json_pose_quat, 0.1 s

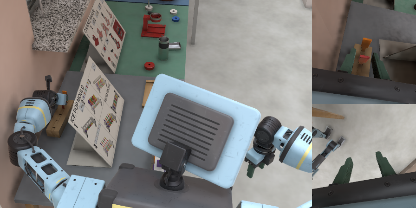R 417 -268 193, 0 -1 -100, 79 -62 1, 54. L 712 603 107, 75 3 -66, 3 -100 -1, 37. Base. Camera -515 -68 1316, 72 13 -68, 20 -98 2
{"right": {"position": [0.417, -0.268, 0.193], "rotation": [0.003, 0.899, 0.439, 0.001], "gripper": 0.054}, "left": {"position": [0.712, 0.603, 0.107], "rotation": [0.009, -0.910, -0.014, -0.415], "gripper": 0.037}, "base": [0.000, 0.000, 0.000]}

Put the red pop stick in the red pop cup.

{"right": {"position": [0.416, -0.268, 0.193]}, "left": {"position": [0.711, 0.602, 0.099]}}
